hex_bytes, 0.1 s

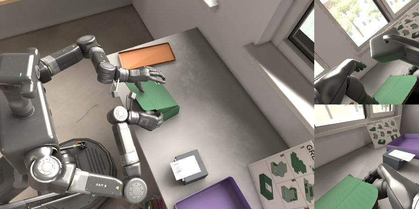R 20 954 489, 43 68 60, 83 -3 -56, 4, tips 17 33 125, 21 53 124, 4 52 124, -13 50 121, -27 52 109. L -9 857 588, 52 85 8, -84 53 -13, 96, tips 15 10 123, 21 -105 124, 4 -106 125, -12 -107 121, -28 -105 102. Base. Camera 1817, 1 87 50, 100 -1 0

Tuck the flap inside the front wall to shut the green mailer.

7B980679A800800800E7D8007E47F38008128008008157FF800813801801816800800800800800800800015800800800800800800800800800800800800800800800800800800
